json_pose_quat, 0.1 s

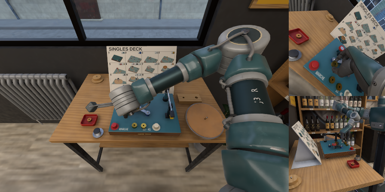R 460 -21 908, -1 -1 -100, 100 -6 -1, 10, tips 15 30 124, 16 64 125, 6 45 63, -10 43 56, -22 42 51. Base. Camera 132 -24 1343, 68 -18 -71, -26 -97 0
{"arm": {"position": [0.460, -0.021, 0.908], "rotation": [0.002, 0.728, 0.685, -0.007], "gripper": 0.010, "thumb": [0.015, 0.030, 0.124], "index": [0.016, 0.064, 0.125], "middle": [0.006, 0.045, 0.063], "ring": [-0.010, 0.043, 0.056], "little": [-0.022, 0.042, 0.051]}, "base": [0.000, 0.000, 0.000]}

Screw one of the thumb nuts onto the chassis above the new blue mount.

{"arm": {"position": [0.478, -0.024, 0.914], "rotation": [0.000, 0.628, 0.778, -0.002], "gripper": 0.000, "thumb": [0.016, 0.040, 0.122], "index": [0.017, 0.055, 0.123], "ring": [-0.010, 0.044, 0.056], "little": [-0.021, 0.042, 0.052]}}
